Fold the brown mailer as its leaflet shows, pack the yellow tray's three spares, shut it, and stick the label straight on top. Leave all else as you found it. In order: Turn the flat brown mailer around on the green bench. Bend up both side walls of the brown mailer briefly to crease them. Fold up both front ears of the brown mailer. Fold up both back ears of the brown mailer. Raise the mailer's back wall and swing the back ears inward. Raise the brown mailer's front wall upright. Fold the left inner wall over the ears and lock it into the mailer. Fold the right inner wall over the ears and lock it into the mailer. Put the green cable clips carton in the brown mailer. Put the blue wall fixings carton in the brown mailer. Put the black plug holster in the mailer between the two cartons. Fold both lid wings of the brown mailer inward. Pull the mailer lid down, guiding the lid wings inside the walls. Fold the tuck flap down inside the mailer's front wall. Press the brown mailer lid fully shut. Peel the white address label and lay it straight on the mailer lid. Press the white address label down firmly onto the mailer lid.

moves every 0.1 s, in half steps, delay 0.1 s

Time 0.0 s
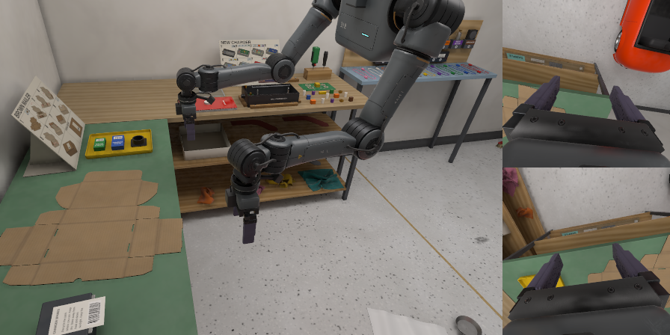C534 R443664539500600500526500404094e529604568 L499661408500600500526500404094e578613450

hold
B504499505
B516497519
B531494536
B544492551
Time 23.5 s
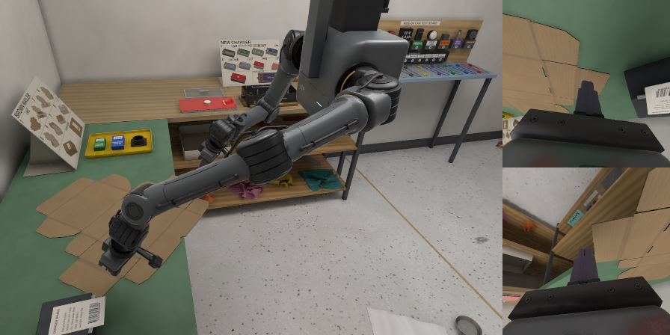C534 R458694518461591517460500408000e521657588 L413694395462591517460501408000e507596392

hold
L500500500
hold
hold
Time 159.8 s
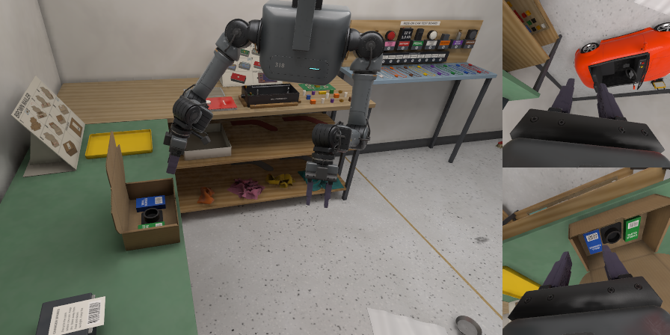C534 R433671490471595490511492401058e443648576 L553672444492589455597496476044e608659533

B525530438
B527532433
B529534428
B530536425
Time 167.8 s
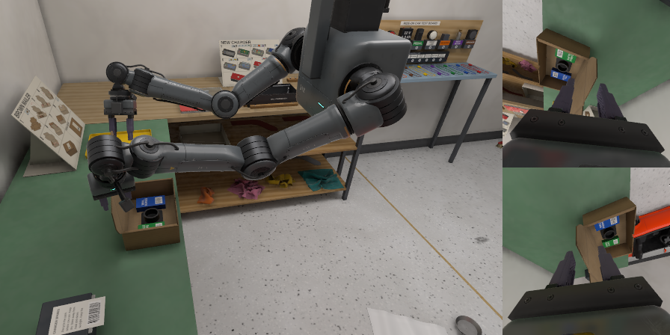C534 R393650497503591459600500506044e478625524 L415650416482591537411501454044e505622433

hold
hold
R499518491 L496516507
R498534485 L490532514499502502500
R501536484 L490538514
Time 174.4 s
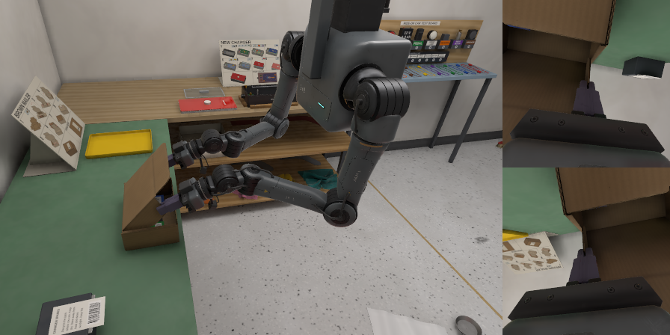C534 R420673490411539476526500404002e529664566 L435673435411539476526500404002e571665437

hold
R500498500500500500504 L500502500500500500540
L500502500500500500540
L500502500500500500540
L500502500500500500540
L498500499500500500540
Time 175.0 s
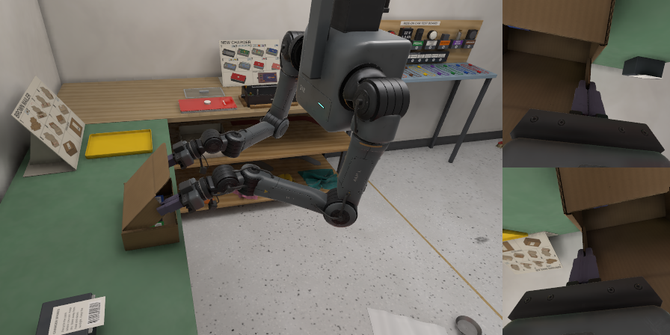C534 R420673490411539476527500404002e529664566 L436673435411539476526500403020e571665437

L498498499500500500529
hold
hold
hold
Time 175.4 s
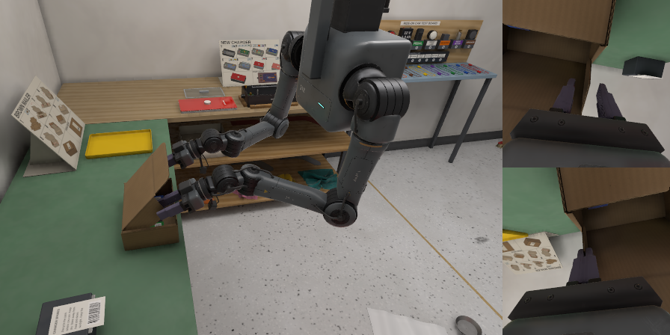C534 R420673490411540476527500404002e529664566 L435673435411539476526500404048e571665437

hold
L502498501
L513492500493506502500
L524486497487514502500
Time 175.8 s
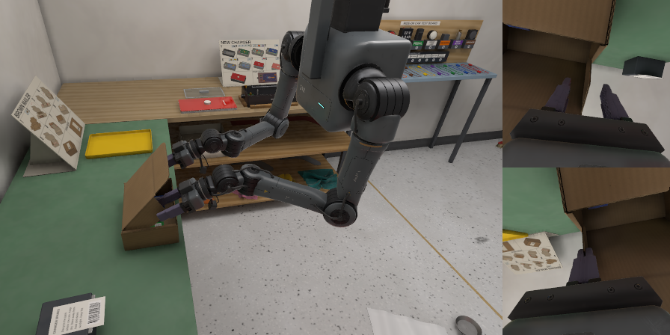C534 R420673490411540476527500404002e529664566 L436673435411539476526499403056e572665436

L529484486482520505500
L526484477477524506500
L518490470475526505500
L509494465477526508500
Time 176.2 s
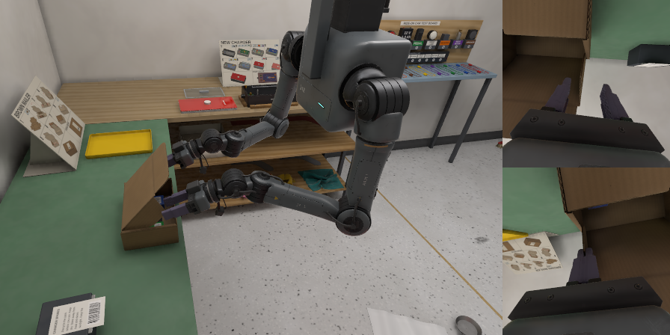C534 R420673491411539476526500404002e529664566 L441669432407533485510485402056e581664422

L507498464477526508500
L506500468477526506500
L498500479478526504500
L491500487480526504500
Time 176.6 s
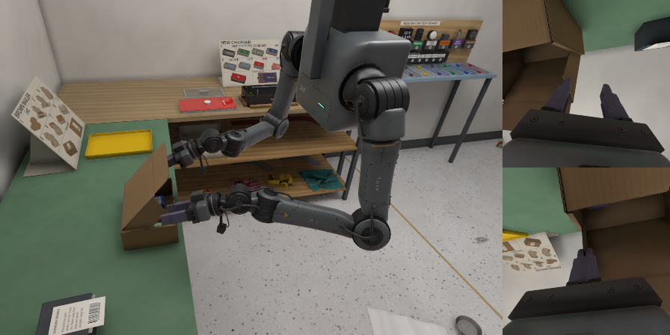C534 R420673490411539476526500404002e529664566 L443669425404527497495470405056e584660410

L489500495479528506500
L487502500480528504500
R500500500 L487502502478528504500
L487502500478528504500
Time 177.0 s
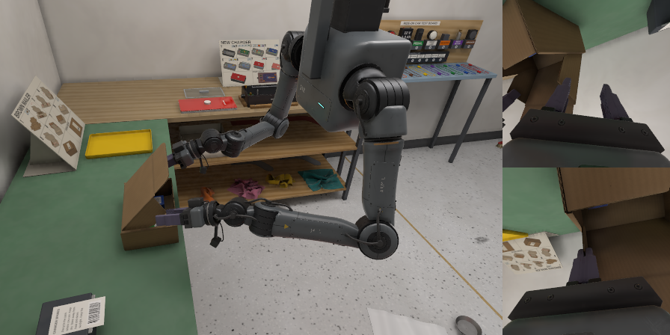C534 R420673490411539476527500404002e529664566 L440669424404524515475453416056e581653396

L488502498480528504500
L487502500480528504500
L487500502480528504500
L487500502479526502500
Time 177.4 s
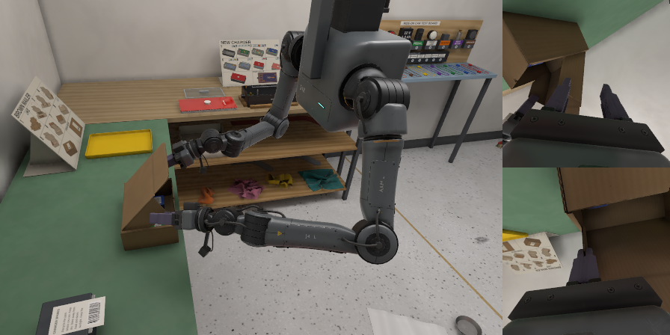C534 R420673490411540476527500404002e529664566 L438670424408525529462440429056e576649389

L488502505479528502500
L489502509480528502500
L488500513481528500500
L488500517479528500500
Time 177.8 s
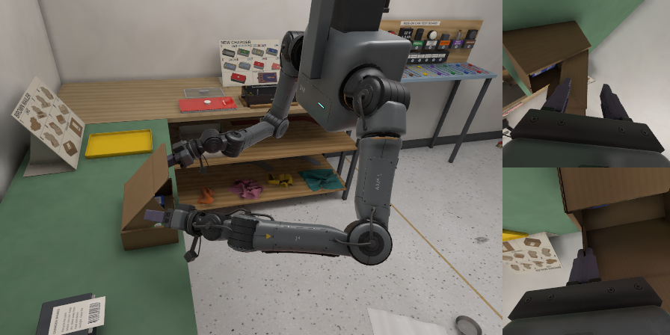C534 R420673490411540476527500404002e529664566 L434670426416529545449429452056e566642382

L488498517479528500500
L488498519482528499500
L488498526485522500500
L488498534489516501500
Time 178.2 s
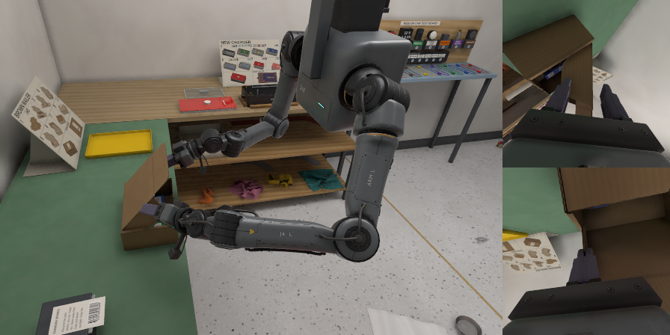C534 R420673490411540476527500404002e529664566 L432669430427537557441423474056e556637380

L489500536492512500500
L490498533494508498500
R501500498500500500500 L494498519
L498498506500502500500
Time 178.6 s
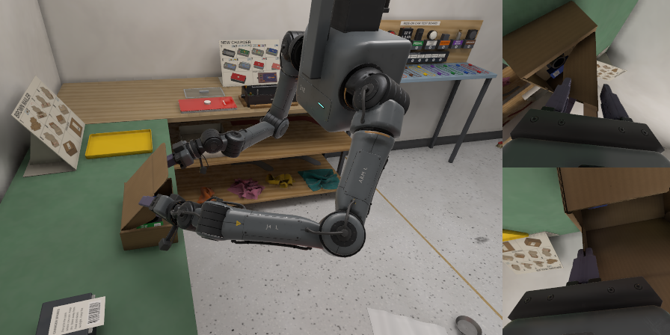C534 R420673491411540476526500403002e529664565 L429669437432541561439422483056e551637381

R501500498
R501500498499500502528 L500500500500500500493
hold
hold
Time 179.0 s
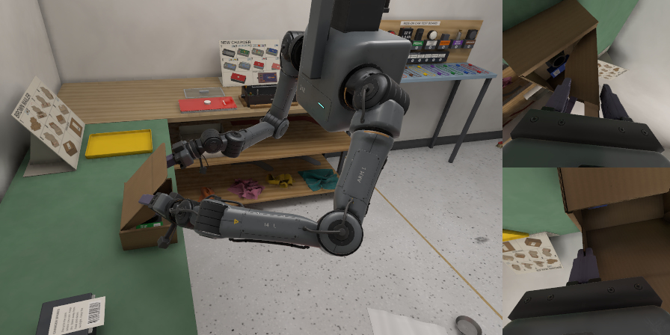C534 R420673491411539477526500403002e529664565 L430669437432541561439422484056e551636381

hold
L500500500500500500493
hold
L502504501500500500493
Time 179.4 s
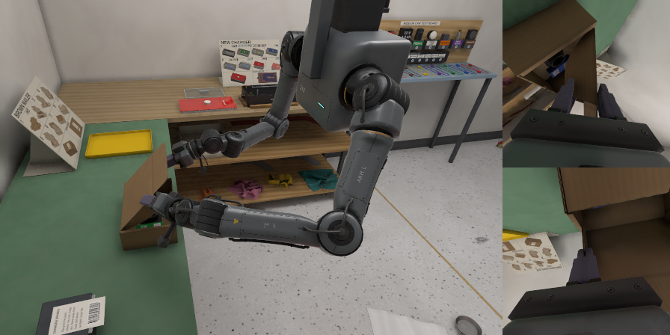C534 R420673490411539477526500403002e529664565 L429669436432541561439422484043e551636381

hold
L500504500500500500493
hold
L499502502500500500493
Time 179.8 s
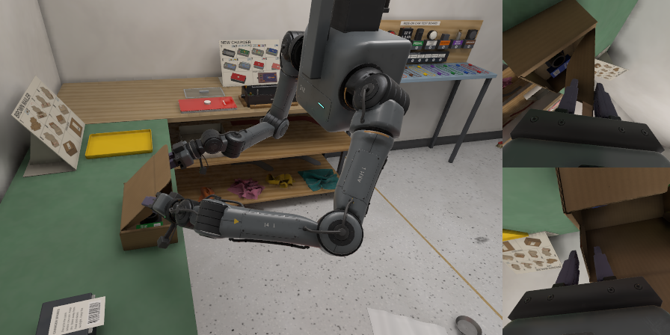C534 R420673490411539476526500403030e529664565 L429669436432541561439422484031e551636381

hold
L499500502500498500493
hold
L499500502502500501493
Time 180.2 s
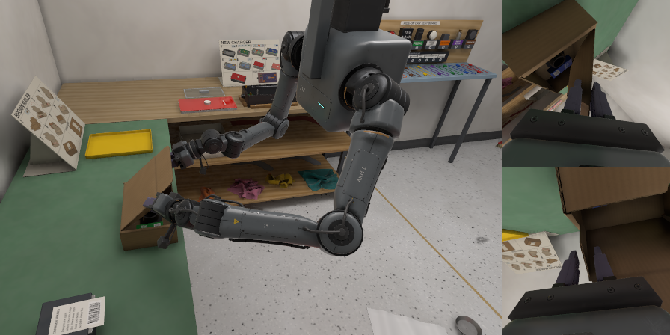C534 R420673490411539476526500403030e529664565 L429669436432541560439422484020e551636381

hold
L500502500500500500494
hold
L500502500500500500496
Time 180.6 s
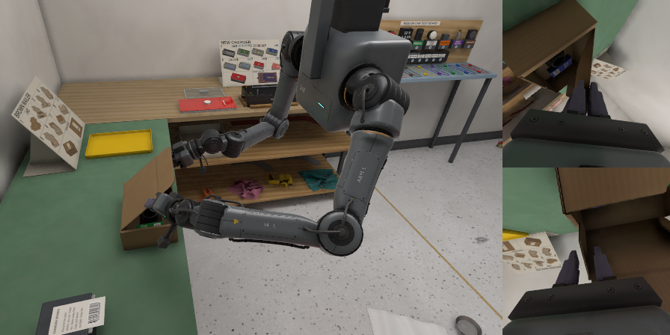C534 R420673490411539476526500403030e529664565 L429669437432541561439422484010e551636381

hold
L500502500500500500497
hold
hold
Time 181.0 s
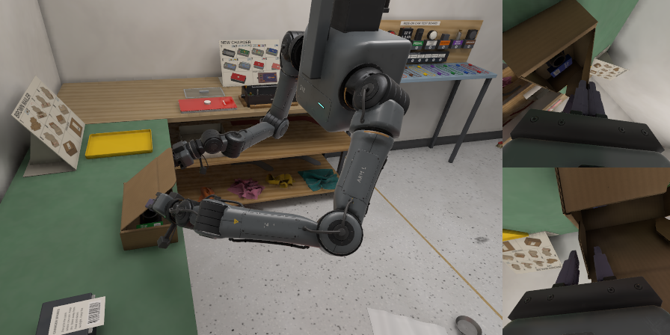C534 R420673490411539476526500403030e529664565 L429669437432541561439422484004e551636381

L500500500500498500504
hold
hold
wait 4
R515494505 L498500499502500501490
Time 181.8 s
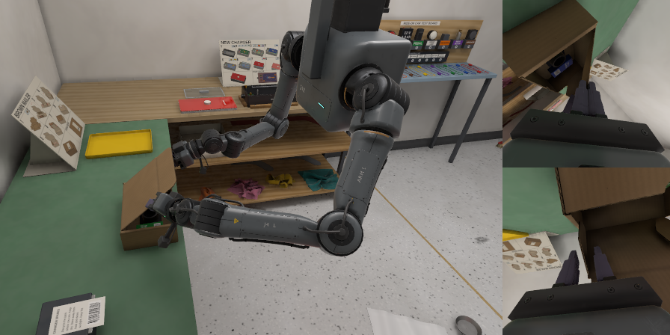C534 R420673490411539476526500403030e529664565 L430669437432541561439422484004e551636381

R527488508e509500517
R519492506e482492532 L500502500
R506496502e449484543
Re435478547
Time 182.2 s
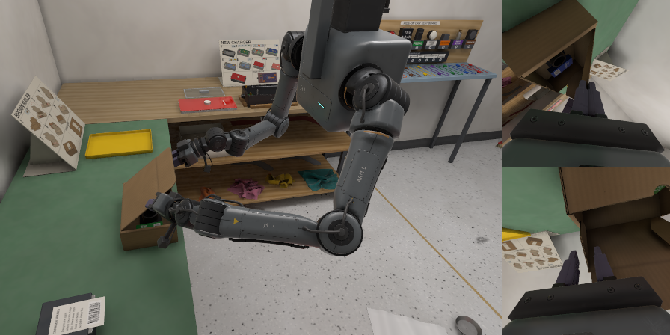C534 R424671491411539476526500403030e525662572 L429669437432541561439422484004e551636381

Re432472544
Re434468538
Re436466533
Re435464528
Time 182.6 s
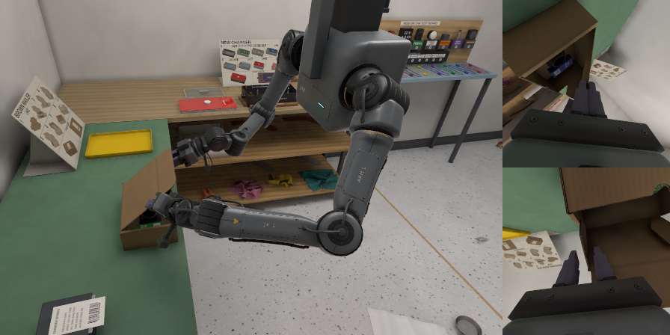C534 R424671491411539476526500403030e511655580 L429669437432541561439422484004e551636381

Re436462524
Re440460519
R502500501501500498470e445458517
R514490523e469464532
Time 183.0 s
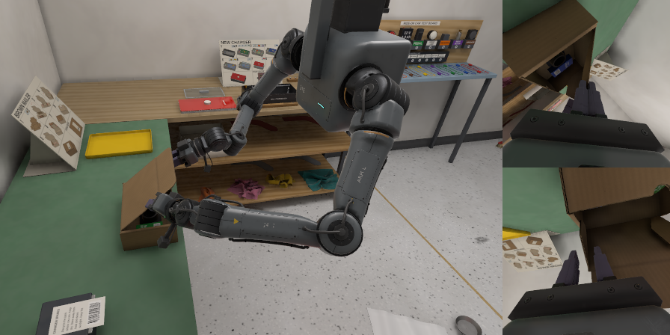C534 R424671492411539476526500403030e497647585 L429669437432541561439422484004e551636381

R529478549e499474552
R535468550497498495500e508476555
R528456532497498489500e502476547
R523442492494496479500e492484519
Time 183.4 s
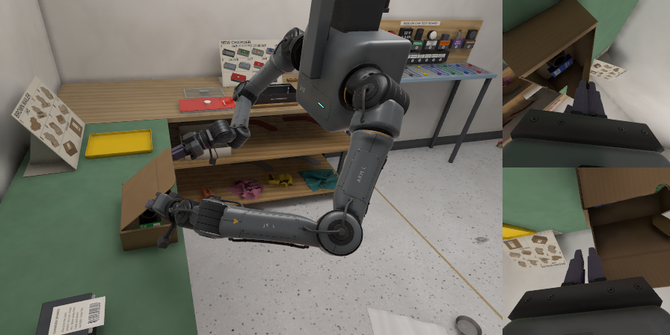C534 R430666500413542475527498404000e497641596 L429669437432541561439422484004e551636381

R525432453490496472500e498508485 L500500500500500500500
R526430435491496468500
R526434435493496469500
R526446429492494472500
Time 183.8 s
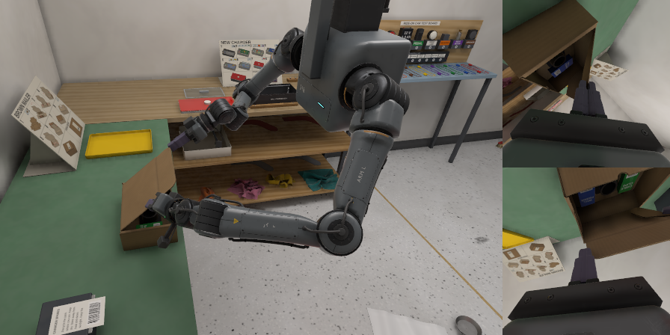C534 R435651491424558471527487405000e502649584 L429669435432541561439422484004e551636381

R522462415491494476500
R520484395493492481500
R517504377494490486500
R512516380494494486500
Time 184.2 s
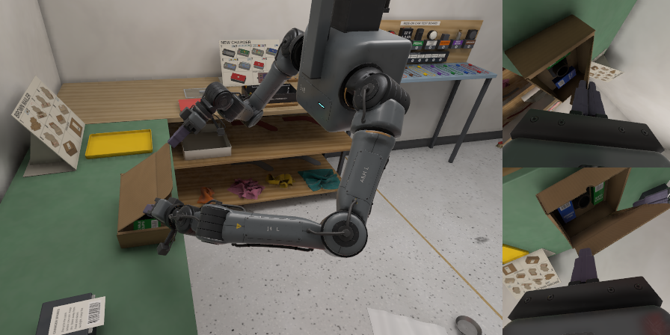C534 R439644473435568466526478406000e500654561 L430669436432540561439422484005e551636381

R515512383494496486500
R516514400495496488500
R516518421497498491500
R521526452499498491500
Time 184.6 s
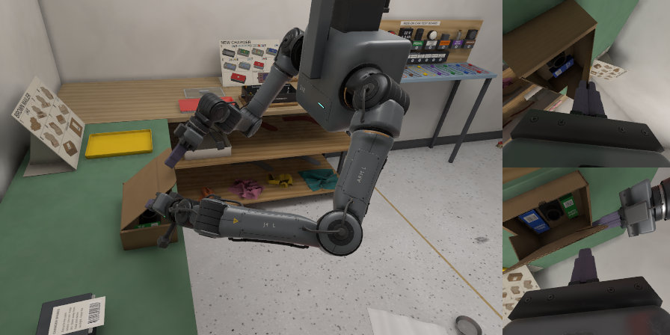C534 R442647450443573462526472408000e500652542 L429669437432541561439422484004e550636381

R524530484500496492500
R522538505503496490500
R519542508504496489500
R513546506504496487500
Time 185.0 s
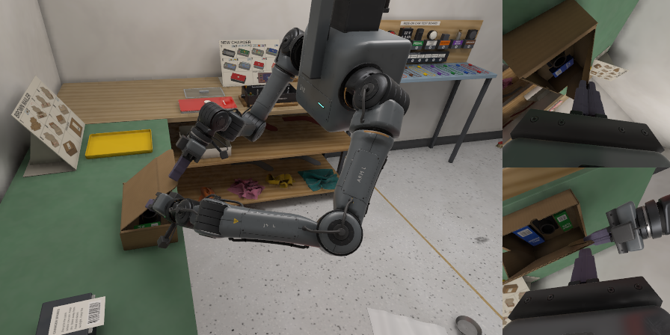C534 R447654447449577461526471408000e507655539 L430669437432541560439422485004e551636381

R507548504504496487500
R501548502504496489500
R498548501503498490500
R492546498 L500496500
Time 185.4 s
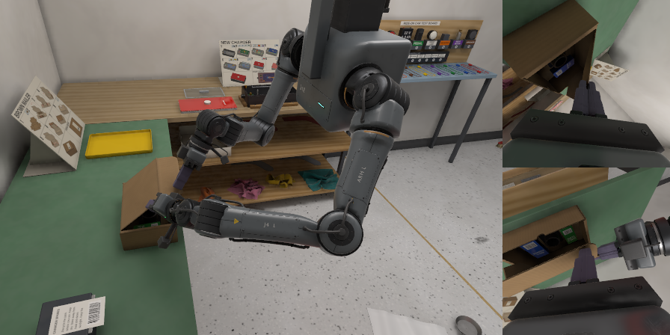C534 R448663447457582461526470408000e515658536 L430670437432541560439422485004e551636381

R485542495503500497500
R478536491 L501496502
R471528487
R467520486
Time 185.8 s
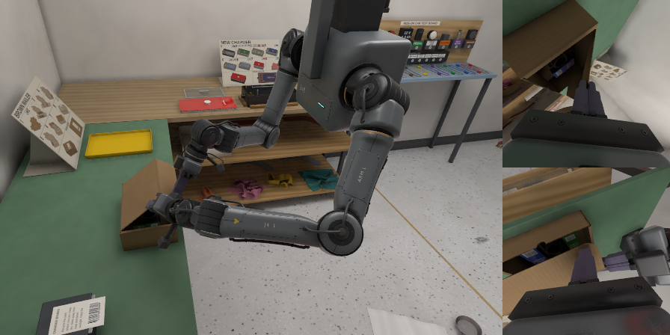C534 R444671446459583463526471408000e517658532 L429669436432541560439422485004e551636381

R467510486 L505498506
R474504488
hold
L507502504
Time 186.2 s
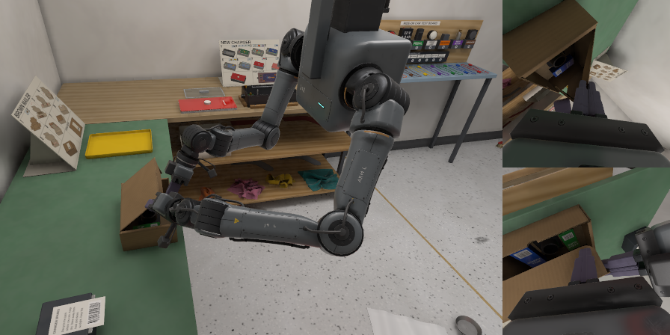C534 R439673443459583463526471408000e517656529 L429669436431541560439422484004e551636381

R494498500499500502500
R494498500
hold
hold
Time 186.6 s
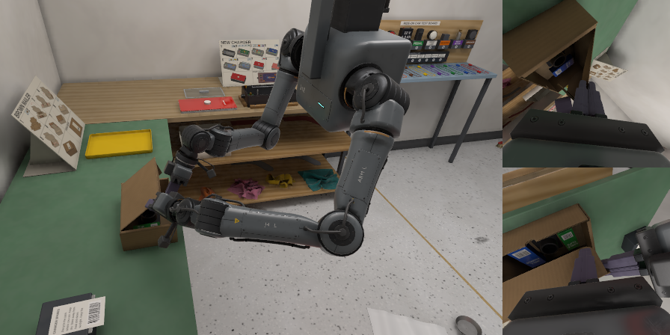C534 R439673443459583462526471408000e517656529 L429669436431541560439422484004e551636381

R498504501498500506500 L509508505501502504500
R499514502496500513500 L513514506499502510500
R503524505494502519500e505516545 L519520508497502518500
R506528506493502523500 L520526508495502522500
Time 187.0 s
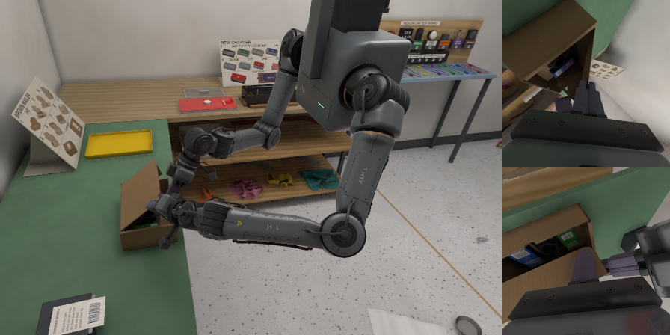C534 R440676444453579461528471408000e518658534 L431670437428537559446417485004e554638382

R505530504492500525500 L520530508493502523500
R504532501492500527500 L519530508492502525500
R501530502492500525500 L517528507493502523500
R499526502494500521500 L515526507494502519500
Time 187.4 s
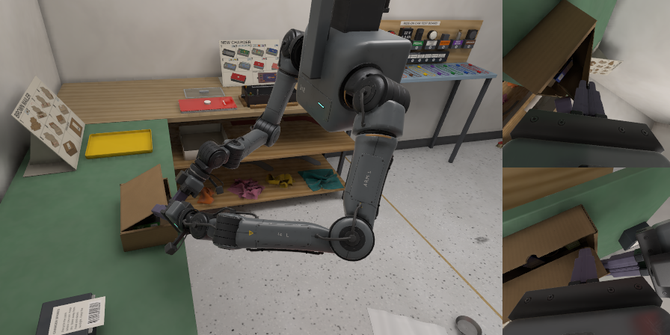C534 R442683444440567457533472410000e519661544 L433676438423526557462408490004e560642384

R498516501495500515500 L511520505496502511500
hold
hold
R498494499 L506506502500502500500
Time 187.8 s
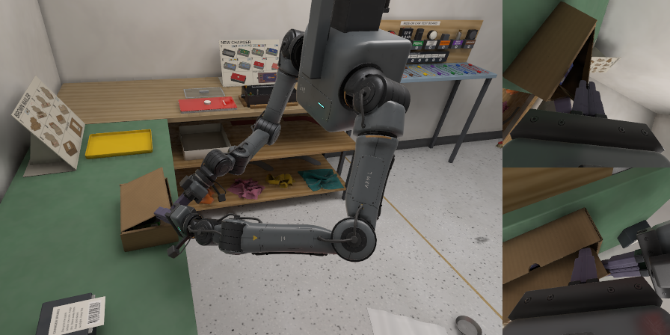C534 R442685444436563455535472411000e520661546 L434677438421523557466406492004e562643384

R509492505
R518482510
R516456522
R509436532500500500500
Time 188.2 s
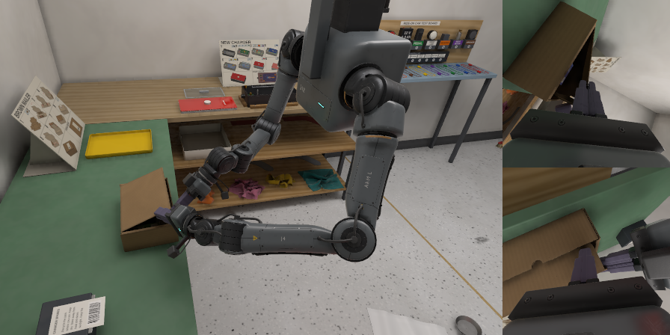C534 R445680447436562455535472411000e520662549 L434678438421523557467406492004e562644384

R491440529507500492500 L503504503
R475458520514500483500
R462474507517500478500
R456488506521500473500 L500502500
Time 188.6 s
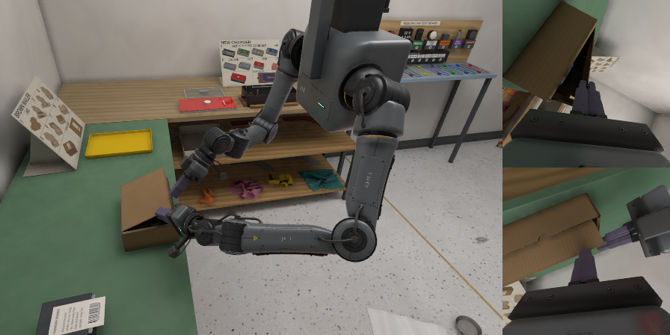C534 R441671451443572461532476409000e515660545 L435678438421523557467406492004e562644384

R455492503521500471500 L498500499500500500500
R457494504521500471500
R465498504518500474500
R475506505514500481500 L497498497500498500500
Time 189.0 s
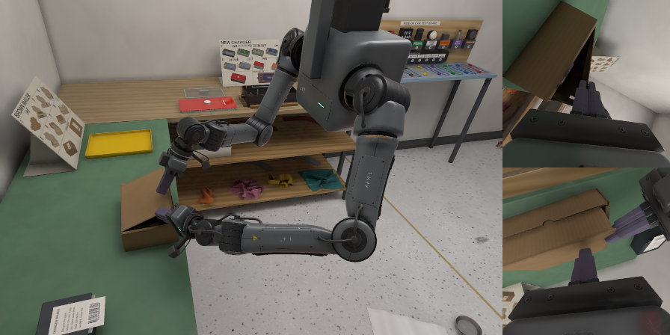C534 R432670452461588473529484406000e508653530 L434678438422523558466406492004e562643384

R492518506509500490500
R505524504 L500498500500498500522
R508518502
hold
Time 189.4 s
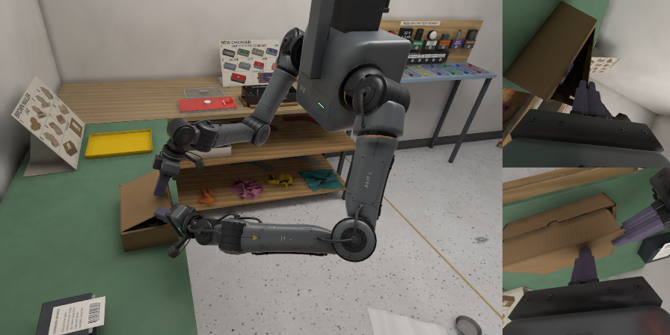C534 R431673453465591477528487405000e507652529 L434677438421524557466406492004e562643384

hold
hold
hold
L502500501
